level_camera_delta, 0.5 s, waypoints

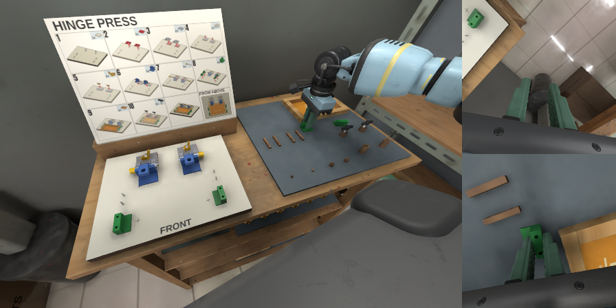R 277 392 502, 0 100 0, -20 0 98, 13. L -397 178 33, 0 100 0, -63 0 -78, 25. Base. Head -26 48. Camera 422, 0 74 67, 100 0 0

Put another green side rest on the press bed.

R494480496500498500487 L500500500 B500500500 E501500
